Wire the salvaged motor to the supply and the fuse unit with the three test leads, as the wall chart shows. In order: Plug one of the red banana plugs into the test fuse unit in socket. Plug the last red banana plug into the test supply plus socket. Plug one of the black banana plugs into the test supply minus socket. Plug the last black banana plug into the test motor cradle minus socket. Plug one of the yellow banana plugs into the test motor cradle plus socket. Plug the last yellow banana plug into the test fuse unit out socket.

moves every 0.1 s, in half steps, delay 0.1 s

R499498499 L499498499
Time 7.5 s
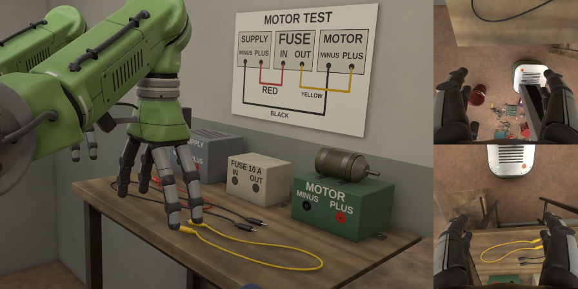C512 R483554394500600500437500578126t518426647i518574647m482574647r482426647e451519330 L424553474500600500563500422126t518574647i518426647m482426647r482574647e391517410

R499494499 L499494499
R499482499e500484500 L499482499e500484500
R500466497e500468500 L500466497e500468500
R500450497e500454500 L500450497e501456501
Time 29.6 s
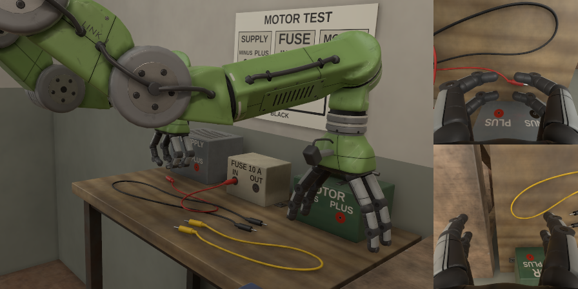C512 R552565407500600500433500575126t518426647i518574647m482574647r482426647e480511380 L473575515496600496433501575023t518520631i518481630m482481631r482519630e419520465

L492518506
hold
L497500500500500500500
hold
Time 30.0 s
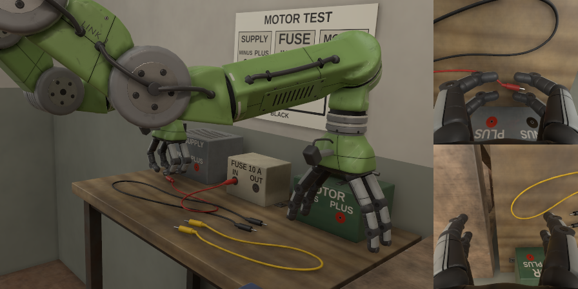C512 R552565407500600500433500575126t518426647i518574647m482574647r482426647e480511380 L472578516496600496433500575023t518520631i518481630m482481631r482519630e418521466

hold
L512510511495498507500
L523520522490498510500
L521524519493500508500
R500500500500498500500 L508526507
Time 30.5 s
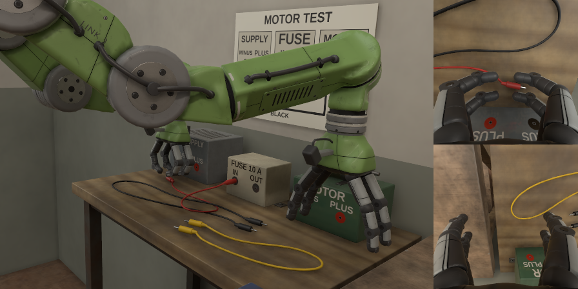C512 R552565407500600500433500575126t518426647i518574647m482574647r482426647e480511380 L475581519491599492433500574023t518520631i518481630m482481631r482519630e425519472

L497520497
L495510497
L491504492
L490502490
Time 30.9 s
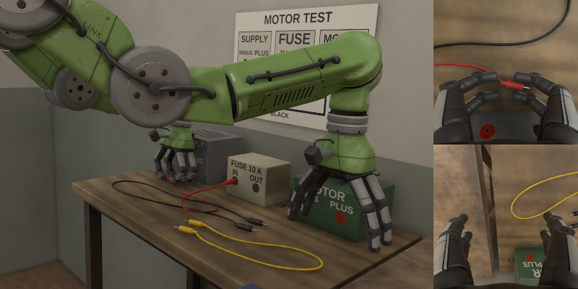C512 R552565407500600500433500574126t518426647i518574647m482574647r482426647e480511380 L475585519491599492433500574023t518520631i518481630m482481631r482519630e424520471

L486500489
L483500485
L482500484
L482500484
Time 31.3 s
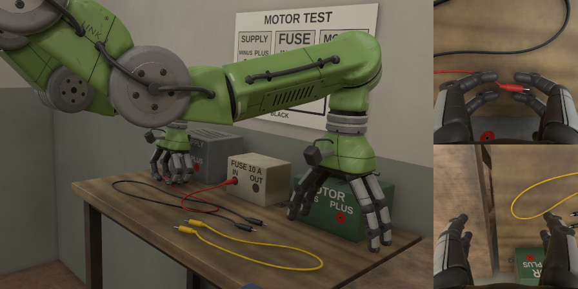C512 R552565407500600500433500574126t518426647i518574647m482574647r482426647e480511380 L473585517491599492433500574023t518520631i518481630m482481631r482519630e422521469

L484500487
L488498492
L496490498
L501482502
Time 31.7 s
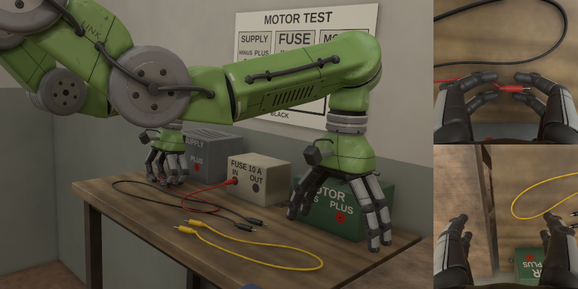C512 R552565407500600500433500574126t518426647i518574647m482574647r482426647e480511380 L470585514491599492433500574023t518520631i518481630m482481631r482519630e419522466

L501476502
L499478498500496500500
L497482497500480500500
L497488493500462500500
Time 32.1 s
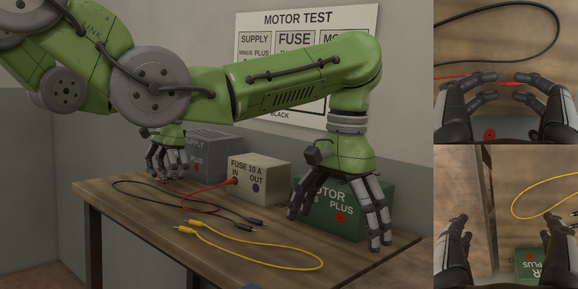C512 R552565407500600500433500574126t518426647i518574647m482574647r482426647e480511380 L470581515491599492431500573023t518520631i518481630m482481631r482519630e419521466

L499490493502444499500
L501492492503432497500
L501496492502424499500
L502496493502420499500
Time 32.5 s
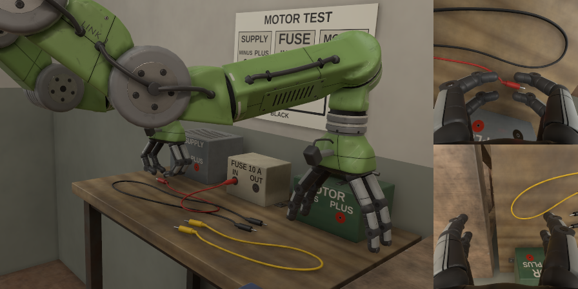C512 R552565407500600500433500574126t518426647i518574647m482574647r482426647e480511380 L470579513495599491410500544023t518520631i518481630m482481631r482519630e418520465

L502496496504418499500
L500498497503422500500
L500498497503428500500
L500498500503436500500e492502493
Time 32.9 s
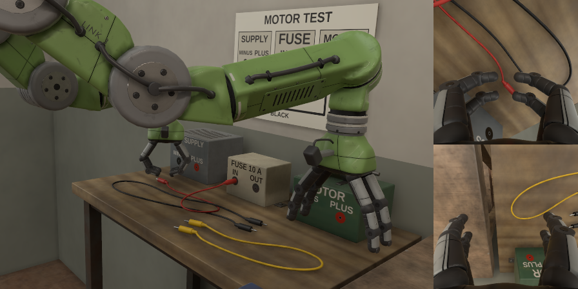C512 R552565407500600500433500574126t518426647i518574647m482574647r482426647e480511380 L471579512501600491402500482023t518520631i518481630m482481631r482519630e415519463

L497498500503450500500
L497498500503464500500
L497498500500480500500
L497500500500490500500
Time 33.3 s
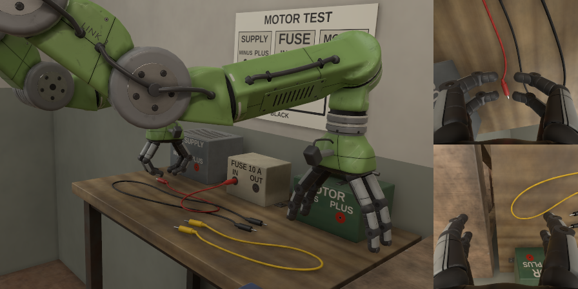C512 R552565407500600500433500574126t518426647i518574647m482574647r482426647e481511380 L471578513503600494413500451023t518520631i518481630m482481631r482519630e414519462

hold
hold
L499498498
hold
L499500498
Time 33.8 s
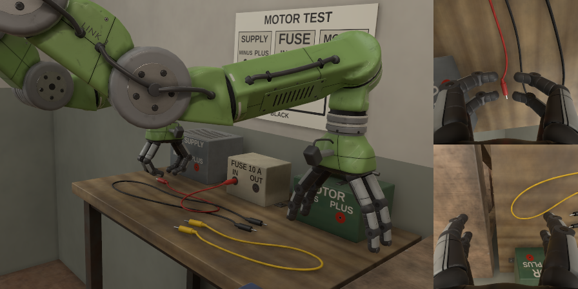C512 R552565407500600500433500574126t518426647i518574647m482574647r482426647e481511380 L471578513503600494414500448023t518520631i518481630m482481631r482519630e414519462

L500506500500498500500
L503514500
L504520499500496500500
L502522499
